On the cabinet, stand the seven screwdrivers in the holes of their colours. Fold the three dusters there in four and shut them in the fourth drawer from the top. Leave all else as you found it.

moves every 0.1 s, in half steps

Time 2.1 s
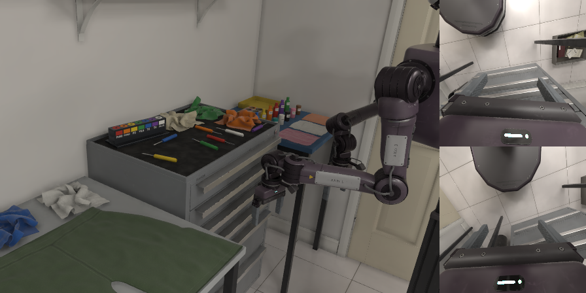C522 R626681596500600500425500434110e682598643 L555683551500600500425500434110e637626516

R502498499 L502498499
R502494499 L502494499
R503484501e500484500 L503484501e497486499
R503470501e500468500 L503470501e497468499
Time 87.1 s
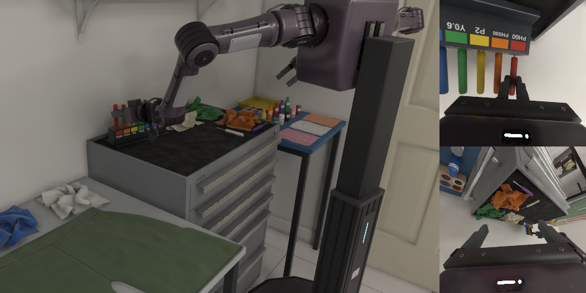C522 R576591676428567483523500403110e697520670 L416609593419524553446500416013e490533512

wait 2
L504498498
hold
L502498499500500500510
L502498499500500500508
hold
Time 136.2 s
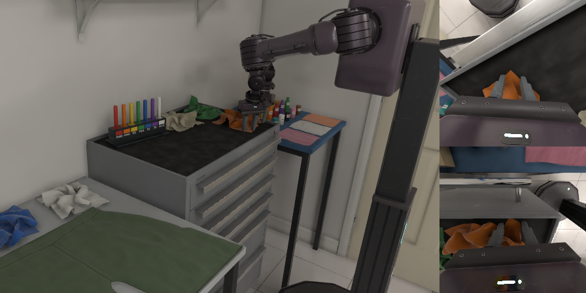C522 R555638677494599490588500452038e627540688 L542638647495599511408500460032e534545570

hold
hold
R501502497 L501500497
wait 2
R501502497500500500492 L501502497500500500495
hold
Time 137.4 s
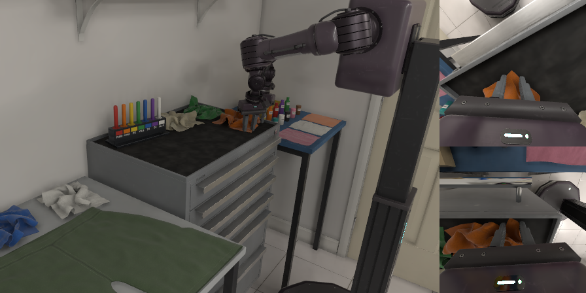C522 R555638677493599490588501452030e627540688 L542638647495599511408500460027e534545570

hold
R503504496502500499497
hold
R504504495499500498500
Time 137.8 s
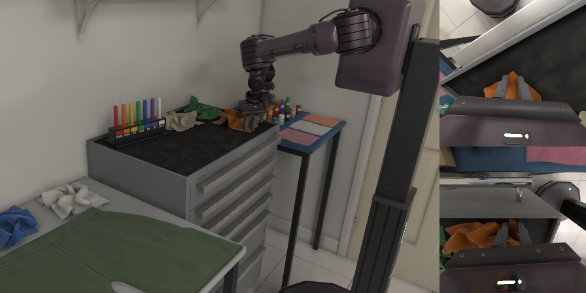C522 R554638677493599490588501452021e627540688 L542638647496599511408500460021e534545570

hold
L500504496
hold
R503504496500500500503
hold
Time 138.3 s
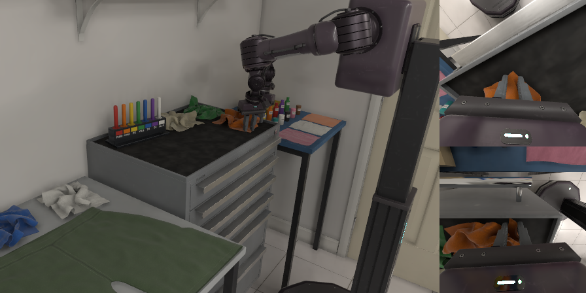C522 R554638677493599490588501452021e627540688 L542638647496599511408500460021e534545570

hold
hold
R504506498499500498497
hold
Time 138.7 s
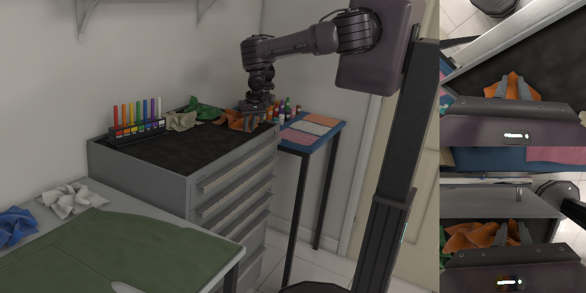C522 R554638677493599490588501452024e627540688 L542638647495599511408500460021e534545570

hold
R504504498502500499509
R504504498501500497490
hold
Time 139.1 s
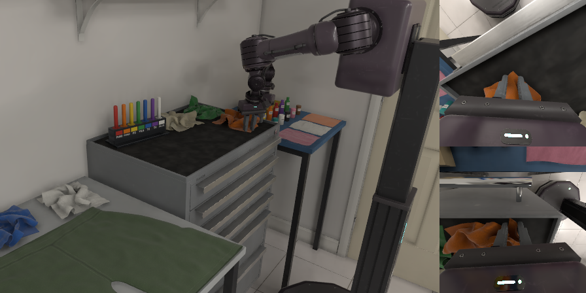C522 R554638677494599490588501452023e627540688 L542638647496599511408500460021e534545570

R504506495
R503506496500500500500 L500502496
R505504497500500500509
L500504496
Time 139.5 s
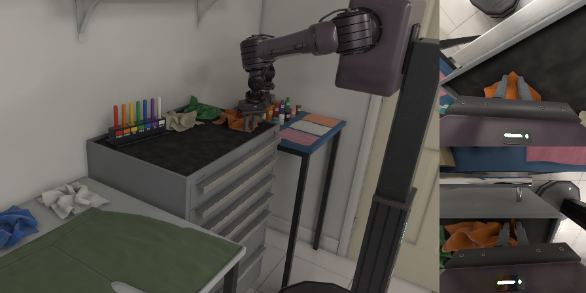C522 R554638677493599490588501452014e627540688 L542638647496599511408500460021e534545570

hold
hold
hold
hold
R503506496
hold
hold
hold
R503504496
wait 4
R503506496
hold
hold
R503504496
hold
hold
hold
R503506496 L500502496
hold
R503504496 L498504496
hold
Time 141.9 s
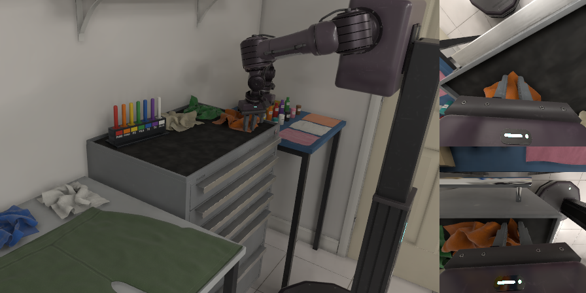C522 R555638677493599490588501452023e627540688 L542638647496599511408500460021e534545570

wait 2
R503506496
hold
R503506496499500498494 L500502496500500500494
hold
R503504496 L498504496
hold
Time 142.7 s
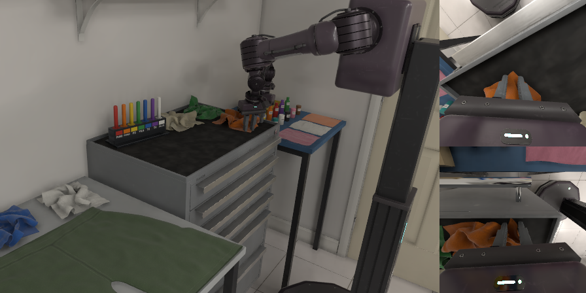C522 R555638677494599490588501452019e627540688 L542638647496599511408501460017e534545570

L500504496
R504506498 L500504496499500503497
L500504496499500503492
L500504496500500500500
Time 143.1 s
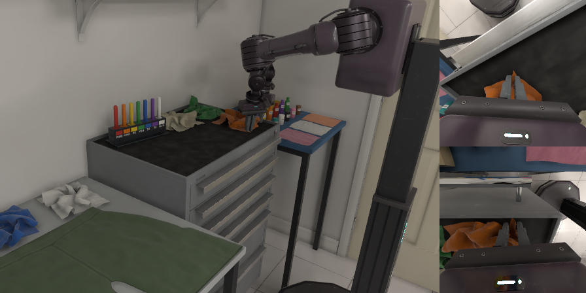C522 R554638677493599490588501452017e627540688 L542638647495599511408500460006e534545570

L498504496500500500509
hold
hold
hold
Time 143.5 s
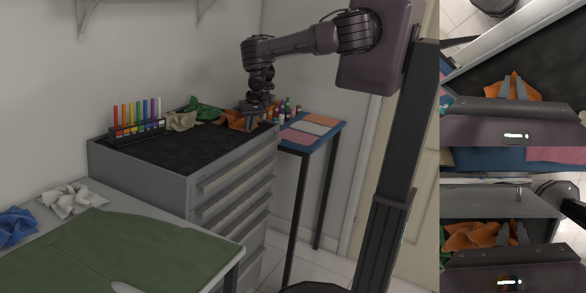C522 R554638677493599490588501452017e627540688 L542638647495599511408500460015e534545570

L500504496
hold
hold
hold
hold
hold
hold
L500506496
hold
hold
L500504496
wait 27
R504506498502500499494 L501506497500500500494
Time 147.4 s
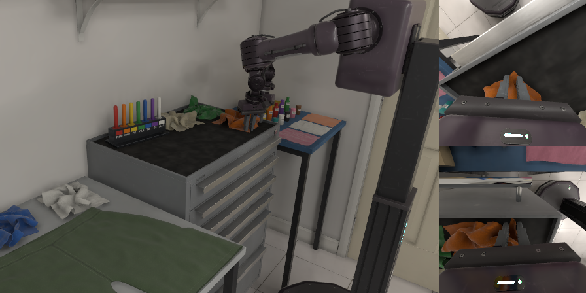C522 R554638677493599490588501452017e627540688 L542638647495599512408500460015e534545570

hold
L500504496
R504506498499500498500
L500504496
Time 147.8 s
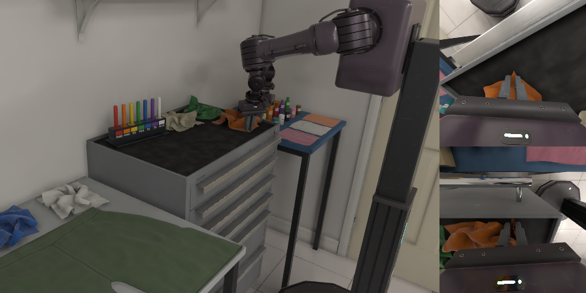C522 R554638677493599490588501452011e627540688 L542638647495599512408500460009e534545570

hold
R504506495499500498497
hold
R505506497502500499495 L500506496498500501495
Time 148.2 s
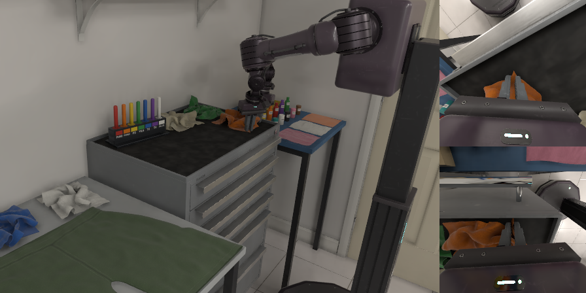C522 R554638677493599490588501452003e627540688 L542638647495599512408500460009e534545570

L500506496498500501495
R505506497499500498500 L500504496500500500495
hold
hold
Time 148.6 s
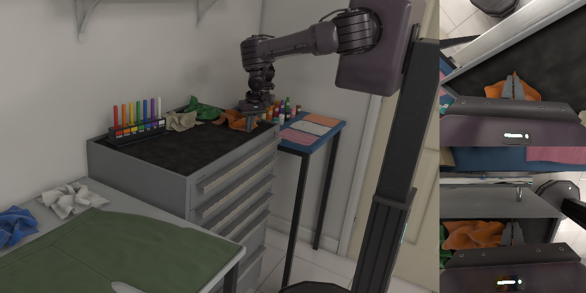C522 R554638677493599490588501452003e627540688 L542638647495599512408500460002e534545570

hold
hold
hold
hold
R505504497
hold
R505506497
hold
L500502496
R505504497 L500504496
L500504496
hold
R504506498
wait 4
R505504497 L500506496
hold
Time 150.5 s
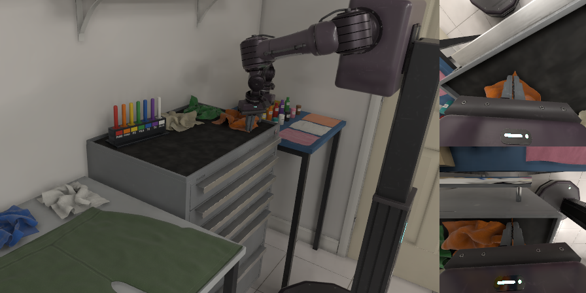C522 R554638677493599490588501452003e627540688 L542638647495599512408500460002e534545570

hold
R503506496 L500504496
hold
hold
R504504498
hold
L500506496
R504506498
L500504496
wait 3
R503504496 L500506496
hold
hold
R504506498 L500504496
hold
hold
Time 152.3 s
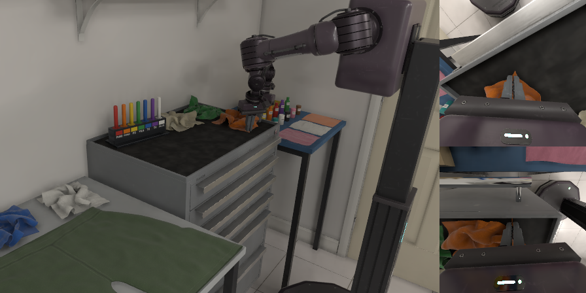C522 R555638677493599490588501452003e627540688 L542638647495599512408500460002e534545570

hold
R504504498 L500506496
hold
R503506496
L500504496
hold
hold
R504504498
L500506496
hold
hold
R503506496
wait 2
R504496498502500499500 L498494492500502500500
R504484498503500501500 L495482491499504503500
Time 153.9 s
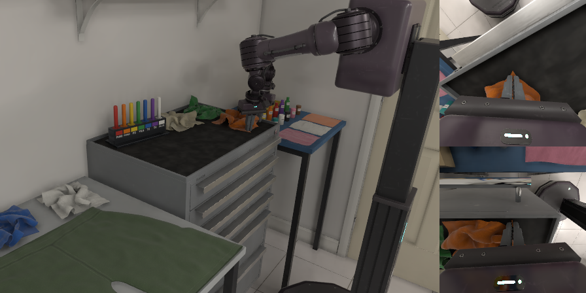C522 R555638677494599490588501452003e627540688 L541637646495599511408500461002e534545569

R501468497504502503500 L492466490500508504500
R500456496504502503500 L492452486500512504500
R499446494506502503500 L488444482499516507500
R496442493507502505500 L481442478499518507500
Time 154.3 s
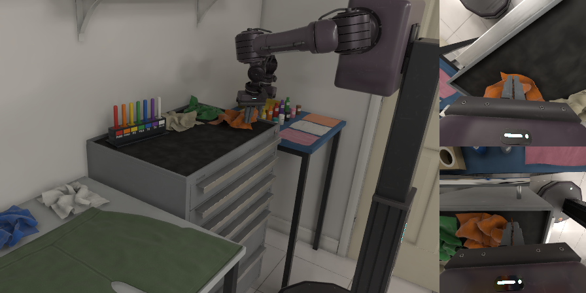C522 R554629677491599494587504451003e630537690 L539628645492599512405496469002e530540566

R491442491510502506500 L476444477500520509500e478456485
R485444490511502508500 L473446476499520510500e480442488
R485442490511502508500 L470446475497522511500e484432491
R487442489511504508500e491472500 L469448474497522511500e485438485
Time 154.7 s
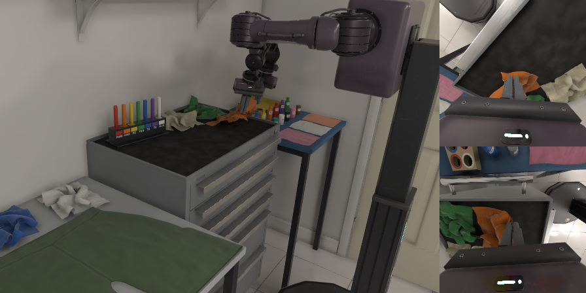C522 R551617675486599501586513450003e631532691 L533616640487598513402489485002e525528562

R487442489513504507500e487458501 L470448471497522511500e489452476
R485440490514504508500e483446498 L466448468497522511500e491458475
R488442491513504507500e483450498 L465452467496520514500e491450475
R485442490513502507500e483452494 L467450470496520514500e495446478
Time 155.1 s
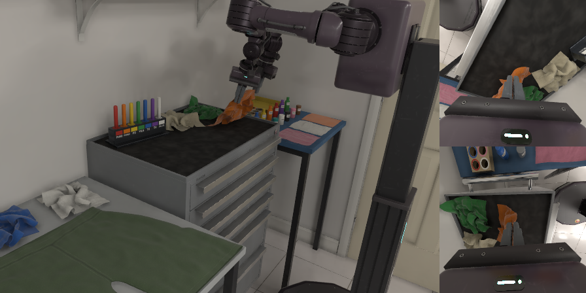C522 R547602673479597512583524450003e629522691 L525603634480597515402479504000e522516557

R485444490511502508500e484452493 L468448472497520511500e494454473
R485444485509504509500e484454491 L470446475498520513500
R491458487506502506500e489464492 L480460481499516510500
R496482493502500504500 L492482490
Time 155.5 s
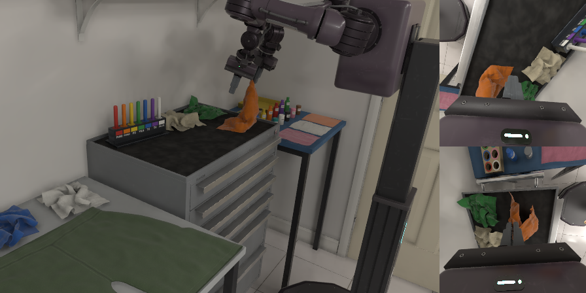C522 R545592671475595518581531450003e627512690 L520594630475595516405472516000e521507550

hold
hold
R502500499
hold
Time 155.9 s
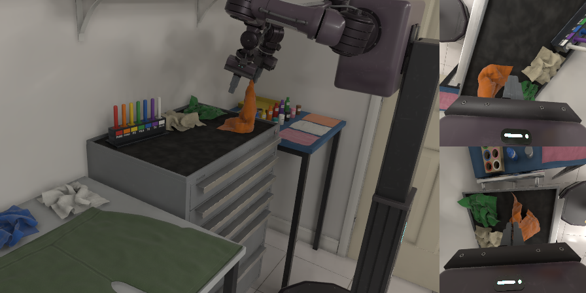C522 R544592671474595517581531450003e627512690 L520594630475595516405472517000e521507550

hold
hold
hold
hold
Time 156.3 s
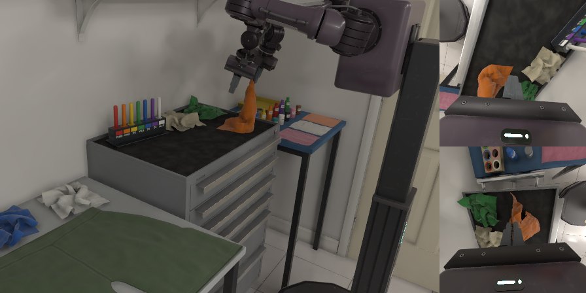C522 R544592671474595517581531450003e627512690 L520594630475595516405472517000e521507550

hold
hold
hold
hold
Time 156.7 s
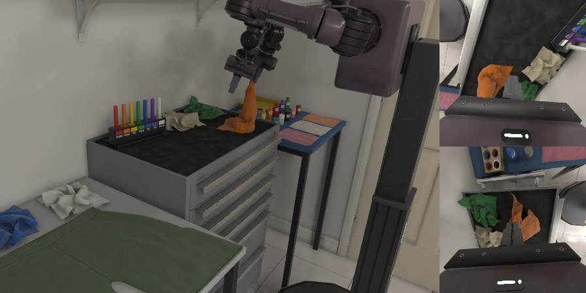C522 R544592671474595517581531450003e627512690 L520594630475595516405472517000e521507550

hold
L501498497
hold
hold
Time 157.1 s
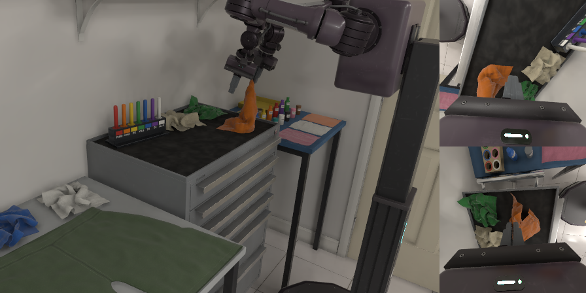C522 R544592671474595517581531450003e627512690 L520594630475595516405472517000e521507550

hold
hold
hold
hold
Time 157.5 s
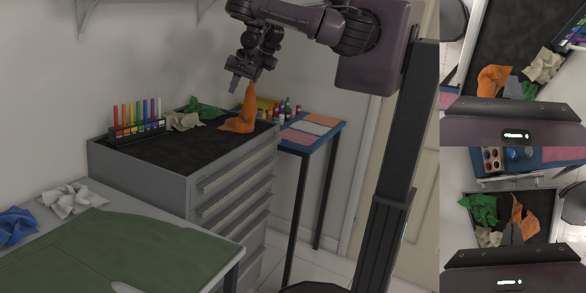C522 R544592671474595517581531450003e627512690 L520594630475595516405472517000e521507550

hold
hold
hold
hold
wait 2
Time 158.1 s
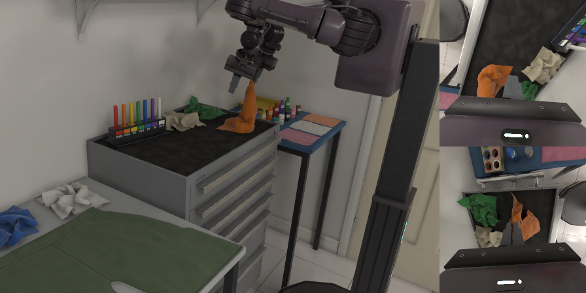C522 R544592671474595517581531450003e627512690 L520594630475595516405472517000e521507550

R499488498501504502500 L503500496502500499500
R496476497500506504500e495482496 L504500495504498498507
R494462497498510505500e496466493 L505500493506496499500
R490452499498514505500e498462492 L507502492508496498508
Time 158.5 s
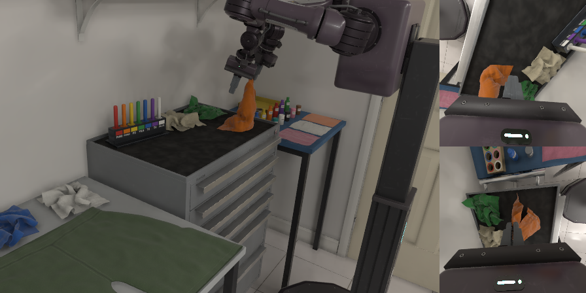C522 R544589671473594518578533447003e628508689 L520594630475595518405473515000e520507548

R487444498498516508500e497464490 L506502490510496497500
R487440498499518510500e498456488 L506502490510494497504
R487440498499520510500e496454484 L507504492509494495500
R487440498496520509500e497454481 L507504492511494496503
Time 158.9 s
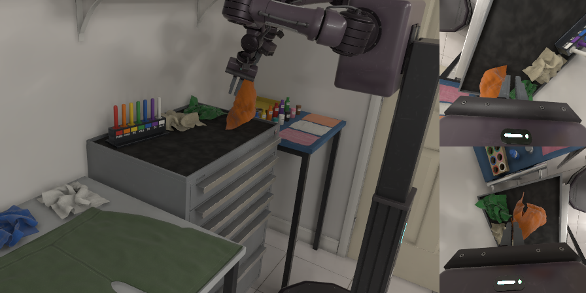C522 R540575671468593521567537435003e628498687 L521595628477594524404474509010e518509543

R487446498494522510500e497466486 L508504489511494496500
R486454496494524510500e495472487 L510504490511494496504
R488466495494524510500e491472484 L509504491511494496500
R488476495492524511500e491476484 L508504489513494495504
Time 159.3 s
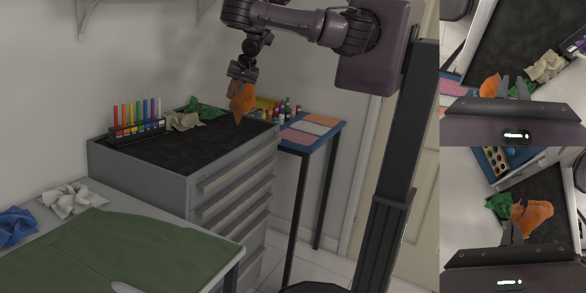C522 R537565671465591522551538423003e628490684 L523596626479593531403477502017e517512536

R488484495491526509500e490488490 L508504489513494495500
R492486493491524509500e490498494 L508504489511492496503
R492486493491524509500 L509504491511492496500
R491486496491524509500 L510504492511494496504
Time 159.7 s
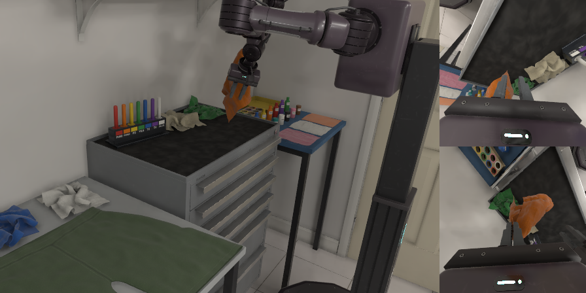C522 R534562670463590523532536412002e627488682 L524597624480590539402481494024e516515529

R491486496490524508500 L509504491511494496500
R493486495491524509500 L509504491513494495504
R492486493491524509500e491492491 L509504491513494495500
R492486493491524509500e490482485 L508502489511494496503
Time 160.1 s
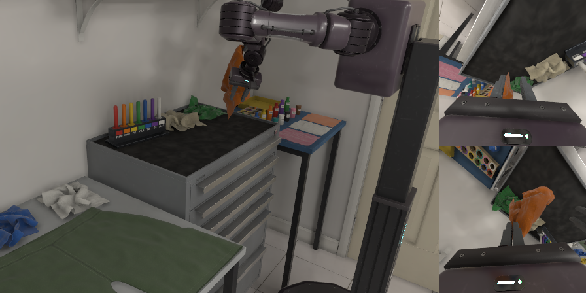C522 R532559669462589524515532406002e626488681 L525598623481587545402484489032e516518522

R490486494491524509500e491486487 L508502489511494496500
R493486495490524508500 L509504491511494496504
R491486496490524510500 L509504491511494496500
R491486496490526510500 L509504491511494496504
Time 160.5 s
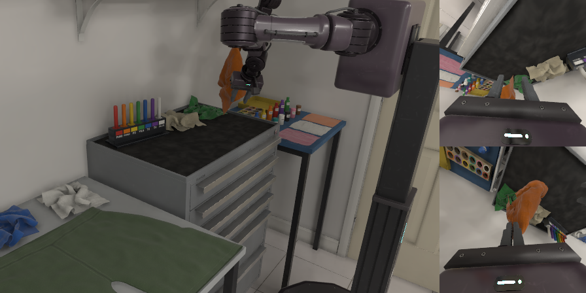C522 R529556668460588525496525403002e624486680 L527599621481583552402489483039e517521515

R494486497491524509500 L507504492513492495500
R493486495491524509500e487492489 L509502491513494495503
R493486495491524509500e486490487 L509502491511494496500
R492486493491524509500e485496490 L509502491511494496503
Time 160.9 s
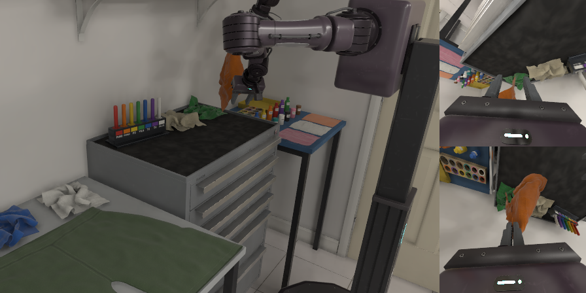C522 R527554667459587526475517405002e623484678 L528600619482579559403494477046e518524508

R494488497492520507500 L507502492509494495500
R495490498494516506500 L506502494507494496500
R497492499494514506500 L507502496508496498500
R500494500496510505500
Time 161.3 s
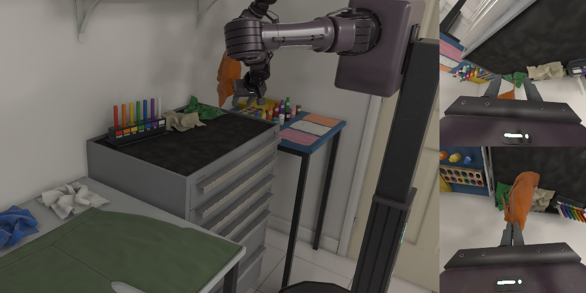C522 R525551667459587528460510409002e621484677 L529601617481575564404500472049e520526503

L504498498
hold
hold
hold
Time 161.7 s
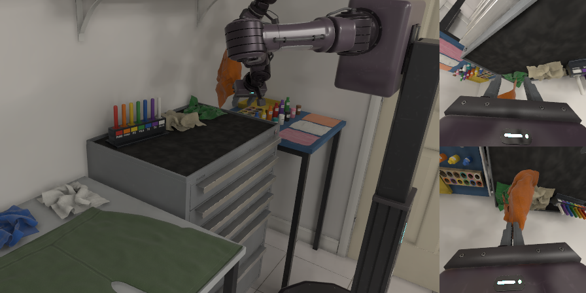C522 R525551667458586528458509410002e621484677 L529601617481574564404500472049e520526503

hold
hold
hold
R505498502 L505500502
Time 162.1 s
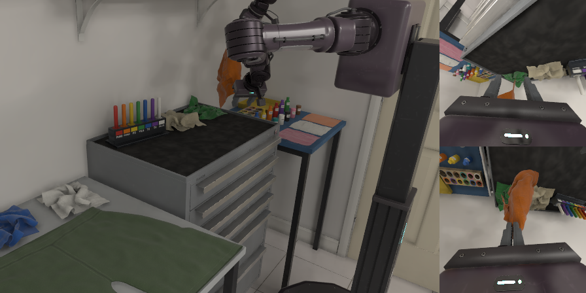C522 R524551667458586528458509410002e621484677 L529601617481574564404500472049e520526503

L506500503
hold
L503498501
hold
